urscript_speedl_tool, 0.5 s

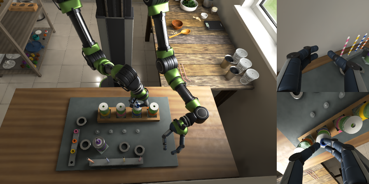R 47 776 379, 1 100 0, -92 1 39, 9, tips 0 -15 145, 12 11 146, -12 12 147. L 200 786 146, -45 21 -87, -89 0 46, 24, tips 0 21 146, 12 -20 147, -12 -20 147. Base. Camera 1808, 5 86 51, 100 -6 0

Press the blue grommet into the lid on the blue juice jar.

speedl(in_tool([-0.002, 0.000, 0.029, 0.00, 0.00, 0.00]), a=5) # right
rq_move(255) # right
set_thumb([0.000, 0.016, -0.003]) # right
set_index([0.000, -0.009, -0.003]) # right
set_middle([0.000, -0.010, -0.004]) # right
speedl(in_tool([0.001, 0.001, -0.001, 0.00, 0.00, 0.00]), a=5) # left
rq_move(207) # left
set_thumb([0.000, 0.000, 0.000]) # left
set_index([0.000, 0.000, 0.000]) # left
set_middle([0.000, 0.000, 0.000]) # left
set_base([0.000, 0.000, 0.000])
